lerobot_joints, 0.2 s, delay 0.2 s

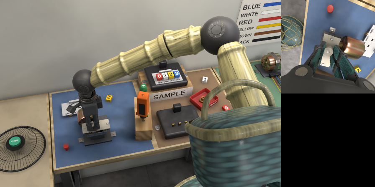R joints 118 2 57 93 121 62 -13, 683 190 952, -1 -1 -100, 100 -5 -1, 25. Torso joints 618. Camera -137 248 1950, 66 -21 -72, -29 -96 1
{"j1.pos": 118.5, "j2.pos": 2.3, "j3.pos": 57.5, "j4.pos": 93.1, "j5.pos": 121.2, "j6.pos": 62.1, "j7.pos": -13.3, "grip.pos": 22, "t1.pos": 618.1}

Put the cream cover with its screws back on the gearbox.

{"j1.pos": 118.5, "j2.pos": 2.0, "j3.pos": 56.7, "j4.pos": 93.1, "j5.pos": 121.4, "j6.pos": 61.3, "j7.pos": -13.4, "grip.pos": 1, "t1.pos": 618.5}
